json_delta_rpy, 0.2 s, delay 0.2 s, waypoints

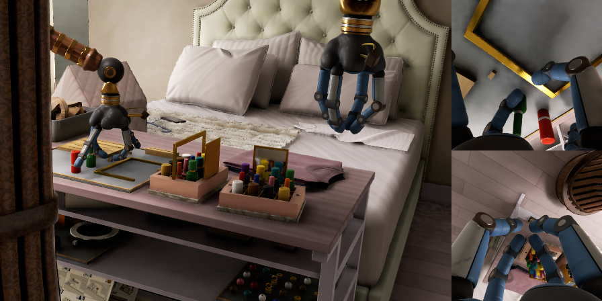R 415 -501 326, 0 0 -100, 0 100 0, 22, tips 0 -23 177, 19 0 176, 0 18 176, -18 0 176. L 509 346 37, -1 -1 -100, 20 -98 0, 27, tips 0 24 163, 146 0 158, 0 -23 163, -146 0 158. Base. Camera -594 -1002 553, 76 60 -26, 63 -77 6

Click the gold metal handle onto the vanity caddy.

{"right": {"position": {"x": -1.0, "y": -0.2, "z": 0.2}, "rotation": {"roll": 0.0, "pitch": -0.1, "yaw": 0.0}, "grip": 0.13, "thumb": {"thumb_x": 0.0, "thumb_y": -1.7, "thumb_z": 2.3}, "index": {"index_x": 5.2, "index_y": 0.0, "index_z": 2.3}, "middle": {"middle_x": 0.0, "middle_y": 5.2, "middle_z": 2.4}, "ring": {"ring_x": -5.2, "ring_y": 0.0, "ring_z": 2.4}}, "left": {"position": {"x": -0.5, "y": 0.6, "z": -0.7}, "rotation": {"roll": 0.1, "pitch": -0.2, "yaw": 0.0}, "grip": 0.13, "thumb": {"thumb_x": 0.0, "thumb_y": -2.1, "thumb_z": 0.0}, "index": {"index_x": 0.4, "index_y": 0.0, "index_z": -0.5}, "middle": {"middle_x": 0.0, "middle_y": 0.3, "middle_z": -0.4}, "ring": {"ring_x": 0.1, "ring_y": -0.5, "ring_z": -0.4}}, "base": {"forward": 0.1, "left": -0.2, "turn_left": 0.0}}
